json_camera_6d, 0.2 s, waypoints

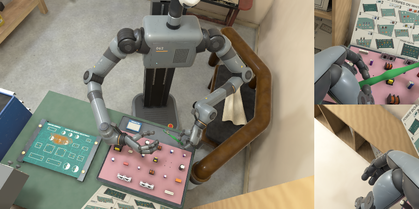R -16 157 984, 93 -33 14, 35 73 -58, 36, tips 17 21 124, 26 72 125, 6 73 125, -15 73 121. L 114 203 1117, -80 39 46, -14 -86 49, 2, tips 17 -32 107, 25 -56 108, 6 -45 64, -14 -42 57. Base. Camera 1164, 8 -49 -87
{"right": {"position": [-0.016, 0.157, 0.984], "rotation": [-0.092, -0.592, -0.800, 0.352, 0.733, -0.583], "gripper": 0.036, "thumb": [0.017, 0.021, 0.124], "index": [0.026, 0.072, 0.125], "middle": [0.006, 0.073, 0.125], "ring": [-0.015, 0.073, 0.121]}, "left": {"position": [0.114, 0.203, 1.117], "rotation": [-0.582, -0.326, -0.745, -0.137, -0.863, 0.486], "gripper": 0.002, "thumb": [0.017, -0.032, 0.107], "index": [0.025, -0.056, 0.108], "middle": [0.006, -0.045, 0.064], "ring": [-0.014, -0.042, 0.057]}, "base": [0.000, 0.000, 0.000]}

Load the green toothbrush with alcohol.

{"right": {"position": [-0.016, 0.157, 0.984], "rotation": [-0.092, -0.592, -0.801, 0.351, 0.733, -0.582], "gripper": 0.036, "thumb": [0.017, 0.020, 0.124], "index": [0.026, 0.072, 0.125], "middle": [0.006, 0.073, 0.125], "ring": [-0.015, 0.073, 0.121]}, "left": {"position": [0.108, 0.201, 1.101], "rotation": [-0.437, -0.332, -0.836, -0.194, -0.872, 0.449], "gripper": 0.000, "thumb": [0.018, -0.037, 0.105], "index": [0.025, -0.051, 0.106], "middle": [0.006, -0.045, 0.064], "ring": [-0.013, -0.043, 0.057]}, "base": [0.000, 0.000, 0.000]}
